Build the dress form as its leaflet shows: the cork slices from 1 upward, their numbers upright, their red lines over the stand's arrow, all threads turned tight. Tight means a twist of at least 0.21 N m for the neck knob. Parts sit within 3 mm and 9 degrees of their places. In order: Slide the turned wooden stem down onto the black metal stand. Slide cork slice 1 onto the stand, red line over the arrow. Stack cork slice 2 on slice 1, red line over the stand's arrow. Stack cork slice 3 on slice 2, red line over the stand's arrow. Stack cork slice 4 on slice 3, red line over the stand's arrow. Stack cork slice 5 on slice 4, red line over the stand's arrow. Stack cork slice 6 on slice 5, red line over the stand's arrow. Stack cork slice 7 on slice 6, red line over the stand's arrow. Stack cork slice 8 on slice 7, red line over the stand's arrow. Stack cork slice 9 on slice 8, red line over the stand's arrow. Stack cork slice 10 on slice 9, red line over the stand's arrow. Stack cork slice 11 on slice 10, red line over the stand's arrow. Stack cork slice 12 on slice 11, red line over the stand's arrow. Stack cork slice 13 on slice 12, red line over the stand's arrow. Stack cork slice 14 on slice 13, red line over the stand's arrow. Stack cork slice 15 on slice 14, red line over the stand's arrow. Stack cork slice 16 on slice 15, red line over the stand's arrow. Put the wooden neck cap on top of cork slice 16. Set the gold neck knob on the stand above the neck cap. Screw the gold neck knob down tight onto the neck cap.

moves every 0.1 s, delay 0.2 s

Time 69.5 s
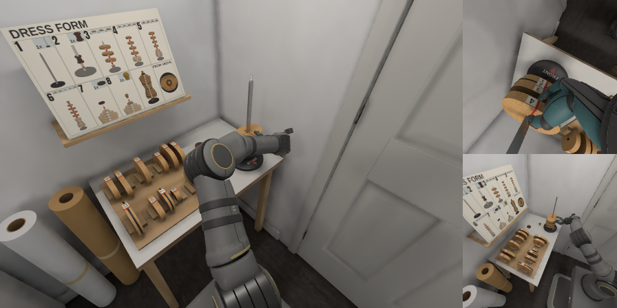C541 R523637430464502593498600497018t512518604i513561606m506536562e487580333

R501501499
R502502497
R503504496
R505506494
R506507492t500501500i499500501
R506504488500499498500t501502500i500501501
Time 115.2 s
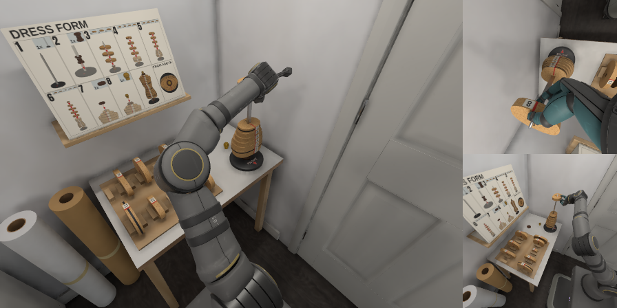C541 R521581431495498600500600502011t513523604i513555605m506538553e477569320

R500529500500497500500t500495500i500505500m500499505
R500542500500498500500i500504500m500500505
R500554500500498500500m500500505e494509505
R501559500500498500500m499500505e495512508
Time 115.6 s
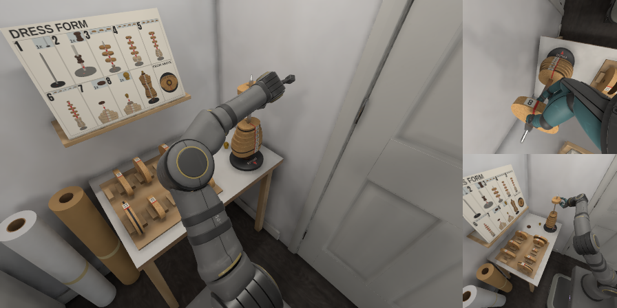C541 R521591431489498599500600502018t513518604i513560605m506537557e477570321

R500557500499498499500e496514510
R501550500499498500500m500500502e498512510
R500536500m500500501
R500523500500499500500
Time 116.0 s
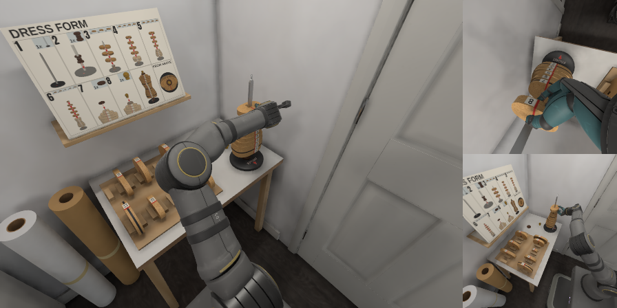C541 R521611431486499599500600501019t513517604i513561605m505537561e476574324

R500510500
hold
hold
Ri500501500
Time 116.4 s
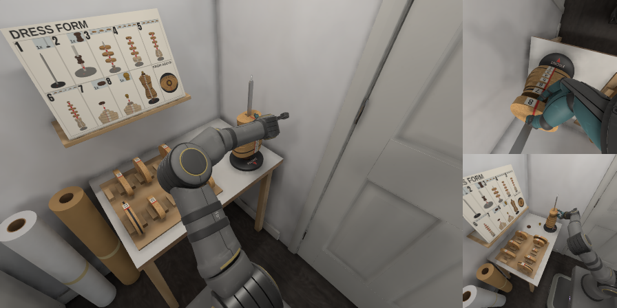C541 R521617431485499599501600501019t513517604i513560605m505537562e476576325

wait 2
R500500500
R501501499
R502502497i499502500
R504504495
R505505494
R506507492t500502500i500499500
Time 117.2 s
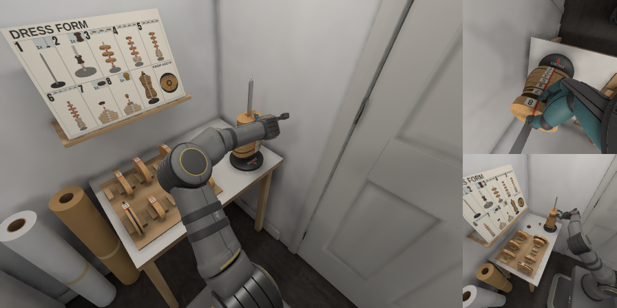C541 R522618431485499599501600501019t513517604i513561605m505537562e476576325

R507506489500499498500t500504500i500497500
R506503486499496495500t500509499i501492499m500500498
R499502485498491489500t501513497i502487497m500500497
R491503486497487483500t500498500i500502500m500500501e490503495
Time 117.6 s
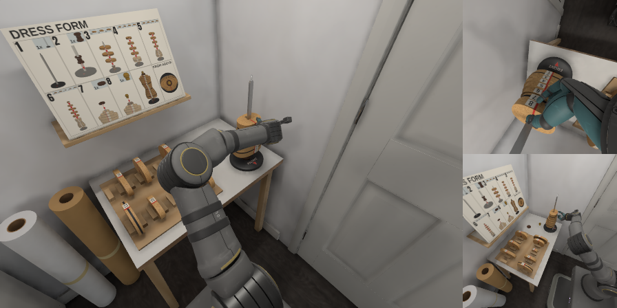C541 R524620427484499599502600501015t513520604i513559605m505537562e476575324

R483505488496484479500m500500502
R479506489496482477500
R475506488496482477500
R473507487496482477500
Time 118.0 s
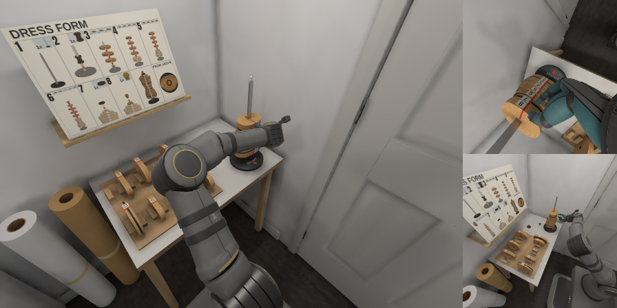C541 R520621422469508595523597500013t513522604i513558605m505537562e472576322

R470509486496482477500e478508486
R469510486496481477500e477510485
R467511486496481477500e476511483
R465511486496482477500e476511480
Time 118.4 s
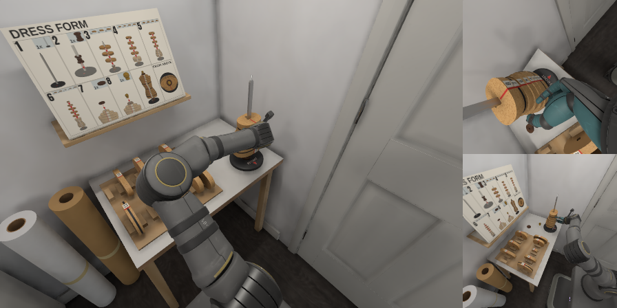C541 R510625417452524585550587504016t513520604i513559605m505537562e464578317

R465512485496482477500e476512478
R464512485496482477500e477513477
R464512485496482477500e479514476
R464512486496482477500e480516476
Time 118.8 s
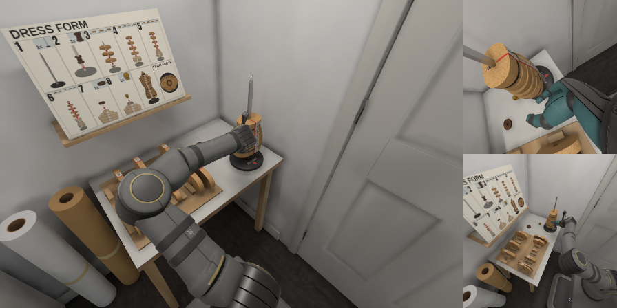C541 R497630411444543571571569514016t513520604i513559605m505537562e455582309

R465511486496482477500e481517476
R466510486496482477500e483517477
R467510487495482477500e485517477
R468510488495482477500e487518479
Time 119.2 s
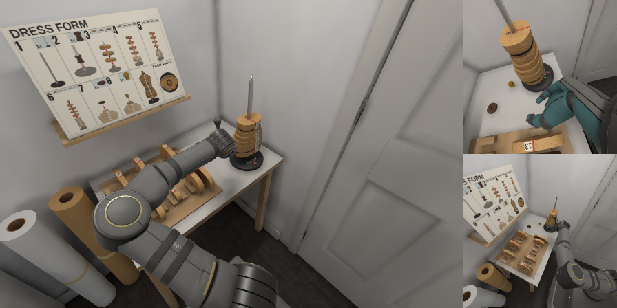C541 R484635405445563556583547529016t513520604i513559605m505537562e448588300

R470509489496482477500e489518480
R471509489496481477500e490518481
R472509490496481477500e492518483
R472510490496482478500e493518483
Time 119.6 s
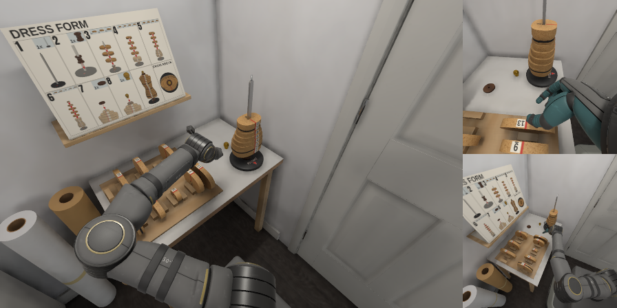C541 R473639399456580540585524547016t513520604i513559605m505537562e444595292

R475512492496484480500e494518486
R479515493497487483500
R487517497498492489500
R493518499
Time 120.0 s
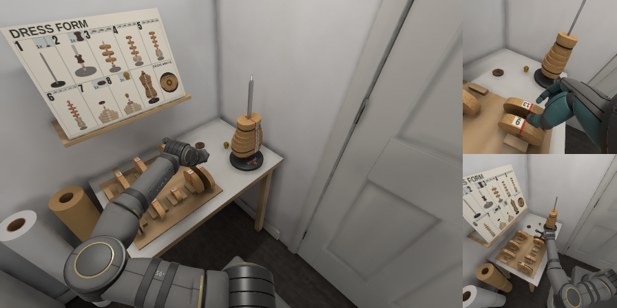C541 R464643395472592528576504564016t513520604i513559605m505537562e442601286

R498512501
hold
hold
hold
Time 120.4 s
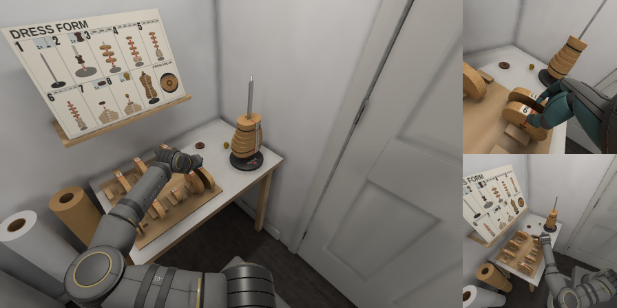C541 R461649395477594526573499568016t513520604i513559605m505537562e441604286

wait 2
R500506501499499500500
R500513501t500502500i500499500
R500518501t500505500i500497500
R500517501
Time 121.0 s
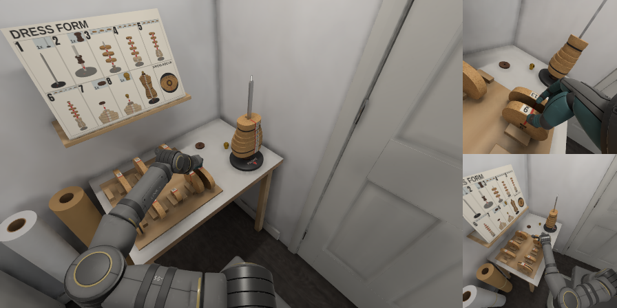C541 R461650395477594525573500569016t513520604i513559605m505537562e441604286

R500511501t500504500i500497500
Rt500504500i500497500
Ri500497500
Rt500499500i499500500
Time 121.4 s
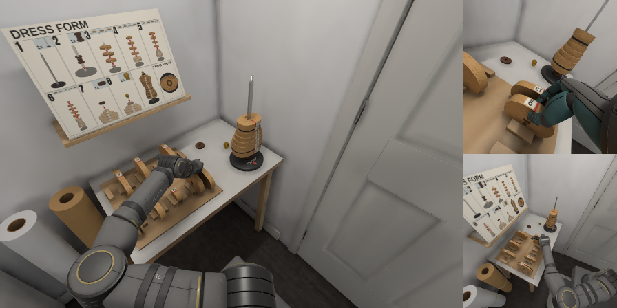C541 R461655395477594525573500569009t513524604i513556605m505537562e441606287

Rt500504499i500496499
R501499500t500509497i501491497m500500497
R501491500500501501500t501513496i502488496e500499499
R501480500500502503500i502489497e501494501
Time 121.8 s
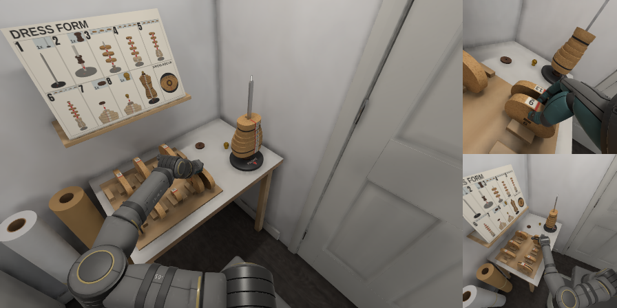C541 R461655395477594525573500569007t513526604i513555605m505537561e441606287

R501467498500506509500i502489497m500500497e502485499
R503459495500510515500e503478497
R504453493501514520500m500500497e505472496
R505452493501516522500e506471496
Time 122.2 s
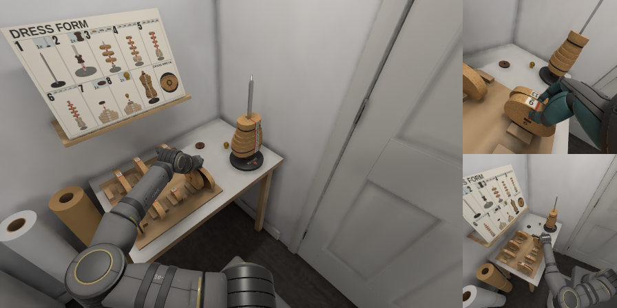C541 R461645394469591527577507564006t513527604i513554605m505537557e442601286

R508452496501517523500m500500498e508471500
R512453499501517523500e509472504
R518454505501517523500m500500498e511473510
R523455509501517523500e514472515
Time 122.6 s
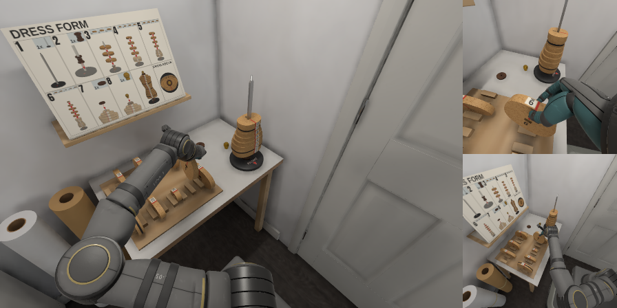C541 R463627393451579536583529547006t513527604i514554605m505537555e444591286

R529456516501517524500e517472522
R534456520502516524500m500501499e521472527
R538456523502516523500
R539457525502517523500
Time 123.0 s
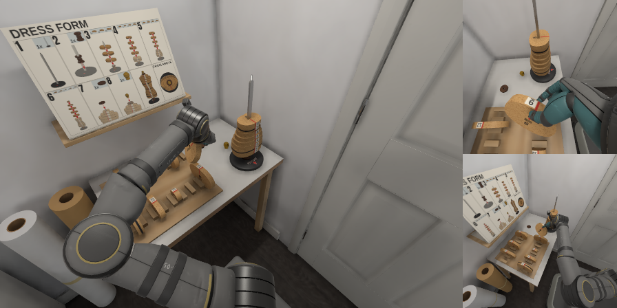C541 R472611398439562549579553530006t513527604i514554605m505537554e450581293

R540458525501517523500
R540458526501517524500
R540458526502517524500e534482530
R539457526502517523500e535486529
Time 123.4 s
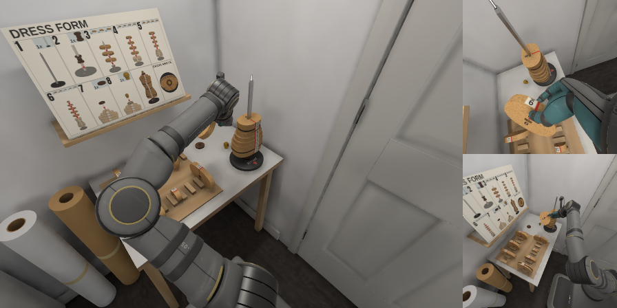C541 R486594407436543563565574515007t513527604i514554605m505538553e461571304

R538458526502517523500e537489527
R539457525502517523500e540490526
R539457525502517524500e542493525
R539459525502517523500
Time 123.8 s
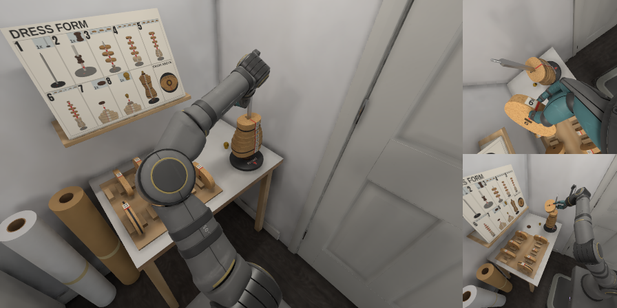C541 R502576419442522579539592504007t513527604i514554605m505538553e475567315

R538467525502517523500
R537478524502516523500
R531498519502514520500
R525515514502512516500
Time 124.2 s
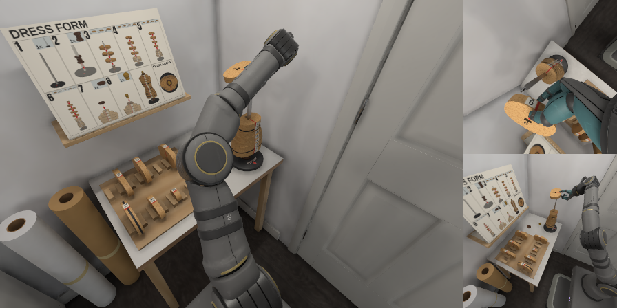C541 R515565427454507589515599500007t513527604i514554605m505538553e490566323

R514518508502508510500t503512497
hold
hold
hold
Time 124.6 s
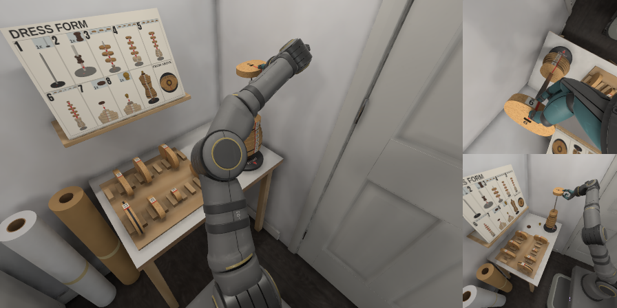C541 R522569431464499593500600501007t514527604i514554605m505538553e492567325

hold
R500504500498498500500
R500509499497497501500
R501515499e500505505
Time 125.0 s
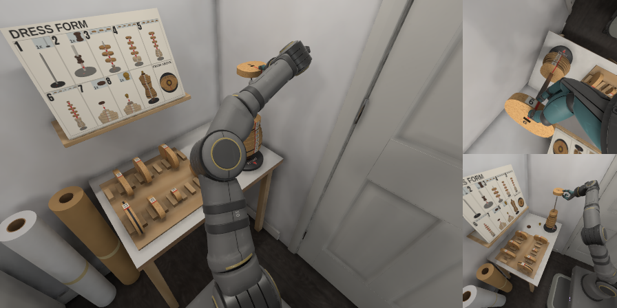C541 R522570431464499593500600501007t514527604i513554605m505538553e493567325

R500518500
R499518500
R499516500t500509497i501491497
R500513500t500503499i500497499
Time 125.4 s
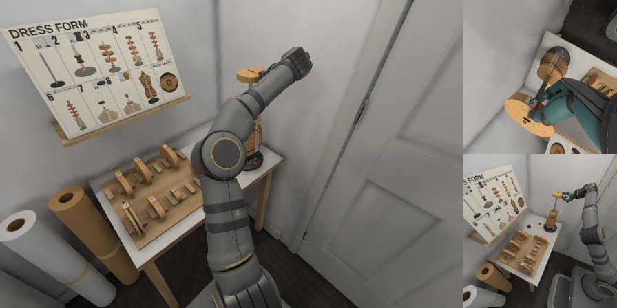C541 R522576431462501592499600498007t514527604i513554605m505538553e492569326

R499510500t500499500i500501500
R500508499t500499500i500501500
R501508498t500498500i500502500
R501512499t500498500i500502500
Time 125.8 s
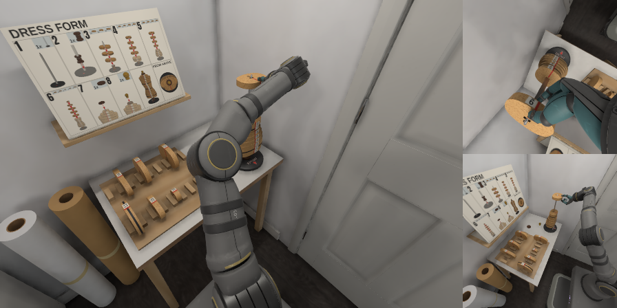C541 R522580431462501592499600498009t514525604i513556605m505538553e490569326

R500521500t500494500i500505500m500500501
R499538500t500494500m500499504e490508505
R500554500i500504500m500498506
R500563500m500499506
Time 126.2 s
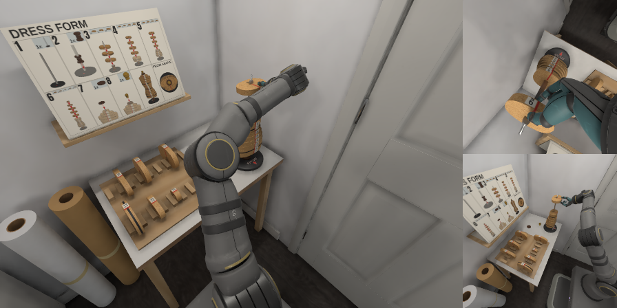C541 R522587430462501592499600499016t513520604i513561605m505538554e488570326

R500561500m500500505
R500547500t499499500e495513508
R500530500m500500502
R500514500
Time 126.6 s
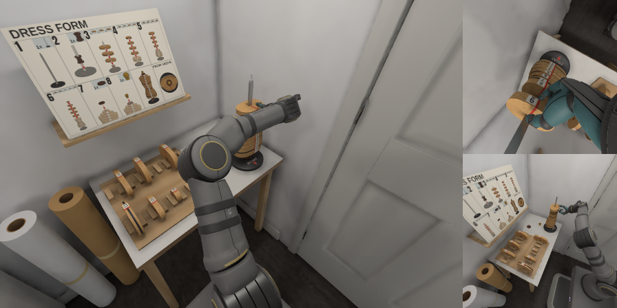C541 R522609430462501592499600499019t513518604i513563605m505536561e485574329

hold
hold
Ri499502501
hold
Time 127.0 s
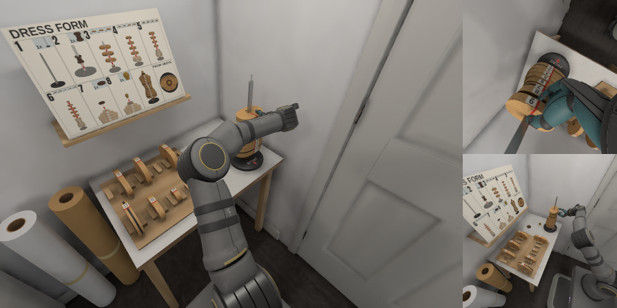C541 R522613430462501592499600498018t513518604i513561605m505536562e485576330

Ri499503501
R500501500
R500502499i499503500
R502504497i499504500
R503505496
R505506494i500506500
R506504492499499499500t500502500i500501500
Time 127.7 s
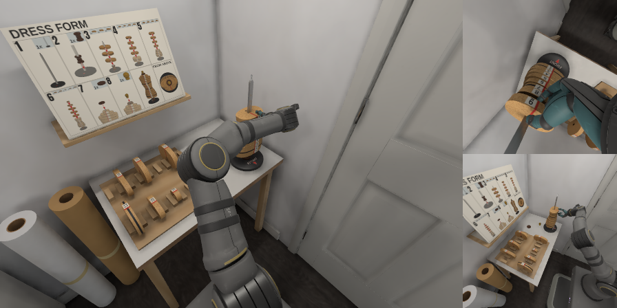C541 R523613430462501592499600499018t513518604i513560605m505536562e485575330

R505502489500498498500t500504499i500495499
R502500486500497495500t501509498i501488498m500500498
R489500485502494489500t501512497i502485497m500500497
R475500486502490483500t500497501i500502501m500500501e475497485
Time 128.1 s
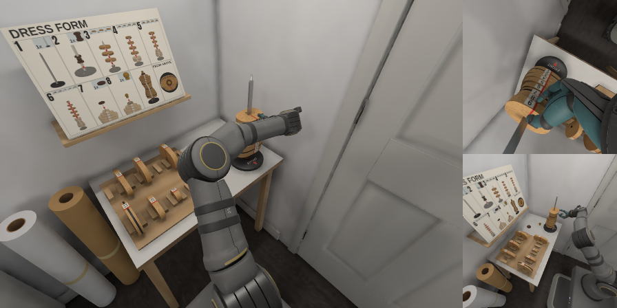C541 R525615426460502592501600498015t513520604i513559605m505536562e484574329

R461501487503487479500m500500502e466499480
R454503487503486477500t499493502e462502477
R448505488504486476500e461503472
R444507488504486475500t500499500e460507469
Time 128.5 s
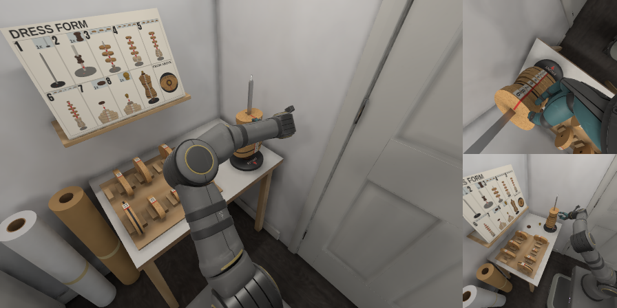C541 R515615421450509586521598503013t513521604i513558605m505536562e474574322

R439509488504486476500e460511466
R435510488503486476500e461514464
R433511489503486476500e464518463
R432512489503486476500e467521463
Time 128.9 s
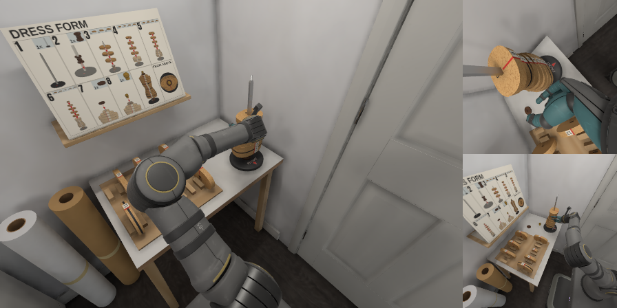C541 R491619415440523576552584515015t513520604i513559605m505536562e460577310

R433513490504486476500e471525465
R433513490504486476500e474527467
R434514492504485476500e478530471
R435514492503485476500
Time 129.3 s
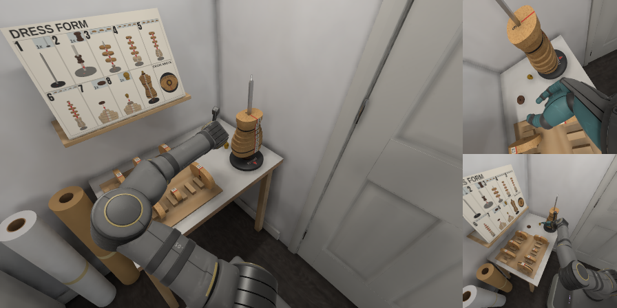C541 R470623411437537568569567528015t513520604i513559605m505536562e448585297

R435516494503486476500
R436516494504486476500
R436517495504486476500e490537488
R436517495504486476500
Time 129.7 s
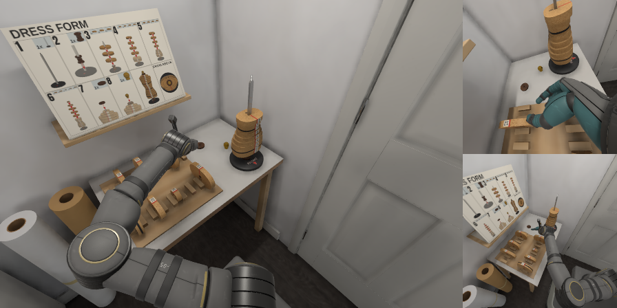C541 R446629408439554558579542544015t513520604i513559605m505536562e443597288

R436517495503486476500
R438518495503486477500
R447519497503488481500
R457521500503491486500
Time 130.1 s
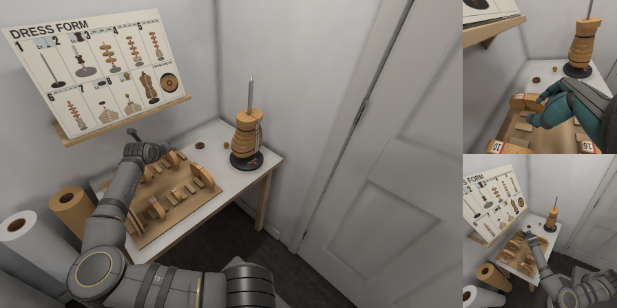C541 R423636405449569551579515560015t513520604i513559605m505536562e441609287

R473520503502494492500
R486517505
R495510503
R499504502
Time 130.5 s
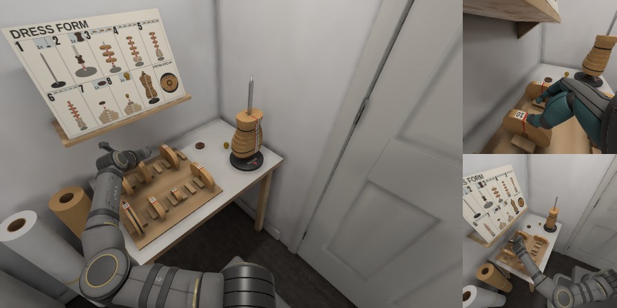C541 R408644405456575548573499568015t513520604i513559605m505536562e442616291

hold
hold
hold
hold
hold
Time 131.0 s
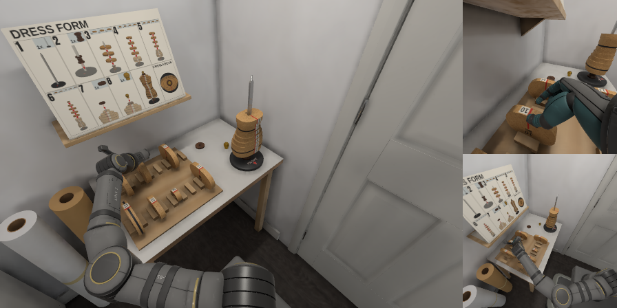C541 R408646406455575548573499568015t513520604i513559605m505536562e442616291

R502499501
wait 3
R500503502
R499507503499501500500
R497513505e503511508
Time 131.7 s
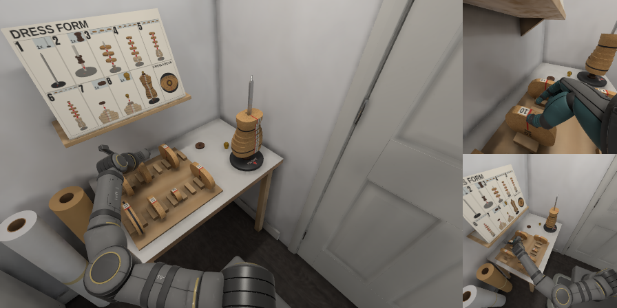C541 R408646406455575548573499568015t513520604i513559605m505536562e442616292

R496516506t500503500i500497500e503511510
R496515506t500505500i500495500e503510509
R497511504i500494500
Rt500504500i500494500
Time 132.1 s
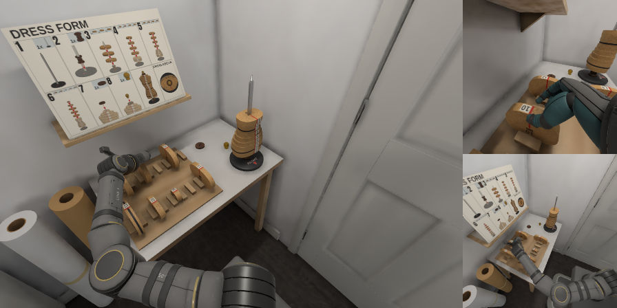C541 R407650407456576548574500568013t513521604i513558606m505536562e443619295

R500502501t500502500i500494500
Rt500503499i500496499
Rt501509498i502492497m500500498
Rt501514496i502488495m500500497
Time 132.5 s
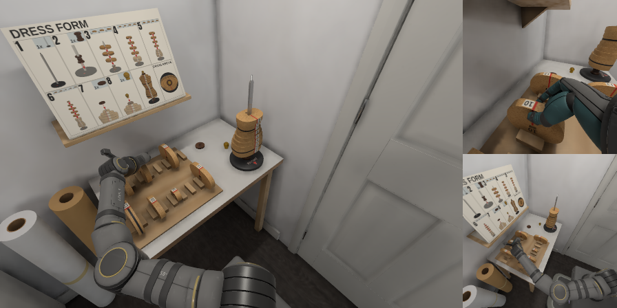C541 R406652408456576548574500568009t513523605i513553606m505536562e443620296

R501498501t501514496
R502490501t501515496i502487496m500500497
R505480501500501502500t501514496
R519467501501506508500m500500497
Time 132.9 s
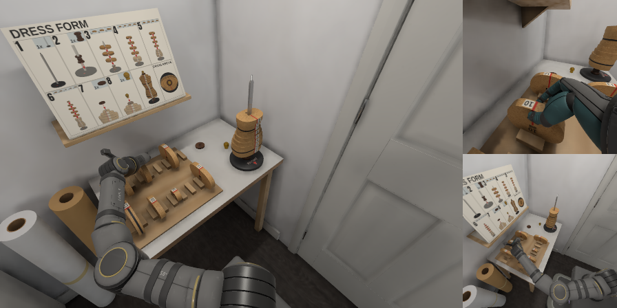C541 R406652408456576548574500568007t513525604i513552605m505536559e443619296

R534458502501511515500
R547453503501515521500e497474484
R552453503501516523500i502486495m500500497e498474490
R555455504501517523500e500474494
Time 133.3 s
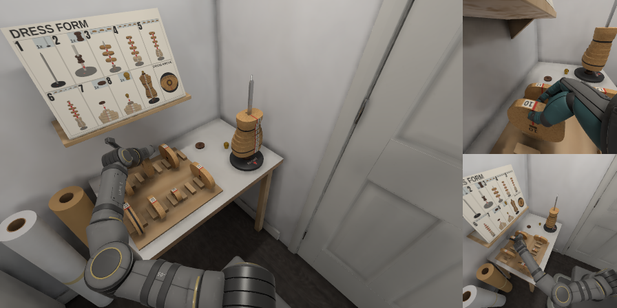C541 R416637409450568554580512560007t513525604i513552606m506537556e442611292

R556455506501517523500e503468498
R557457507501517523500e505469502
R557458508502518523500m500501499
R558457509502518523500
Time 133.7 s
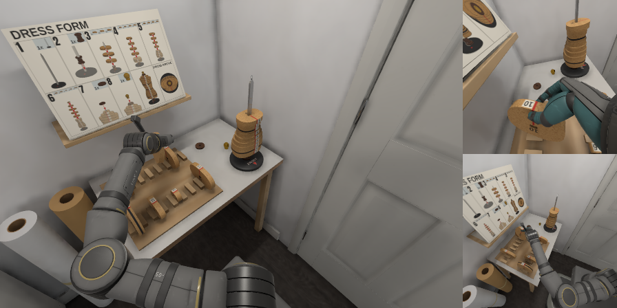C541 R436621411445551566583536542007t512525604i513552605m506537554e442601290

R558459509501517523500
R557458509501517524500
R557458509501517523500e515474517
R557458509502517523500e517476519
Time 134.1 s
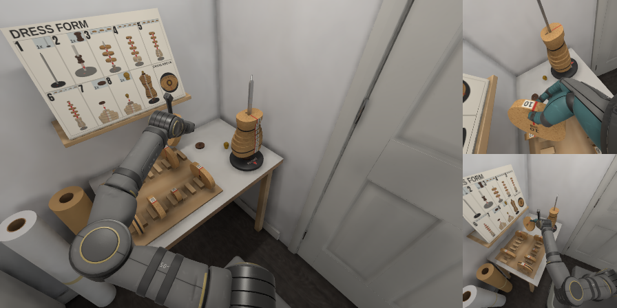C541 R457605415448534578577559525007t512525604i513552605m506538553e446589294

R557458509502517523500e519476521
R557458509502517523500e522475522
R556458509501517523500e525476523
R556458509501517524500e528477524
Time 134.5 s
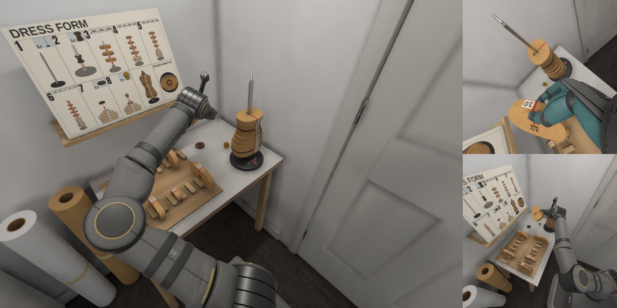C541 R478589419458518589560579512007t512525604i513552605m506538553e453580301

R556458509502517524500t503514496e532478525
R556457509502517523500e535480525
R556459510502517523500e538483525
R555469511502517523500e538487525
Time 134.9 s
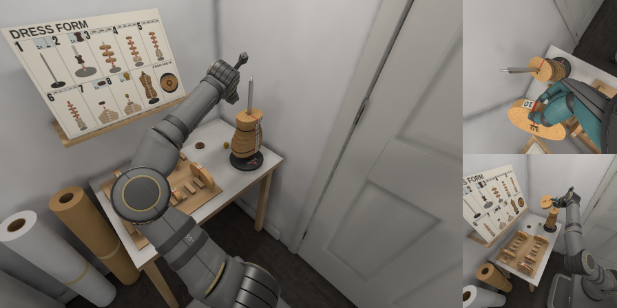C541 R499574422475507596535594502007t512525604i513552605m506538553e464572310

R553483512502516523500e536491523
R544501512502514519500e527497519
R533513511501511515500e517502515
R518514508501507509500
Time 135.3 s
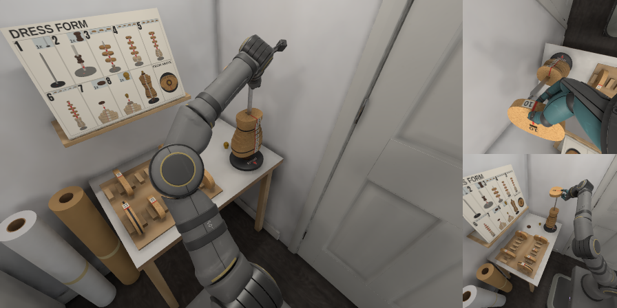C541 R518566427494501600508600500007t513525604i513552605m506538553e477569319

R508508504
hold
hold
hold
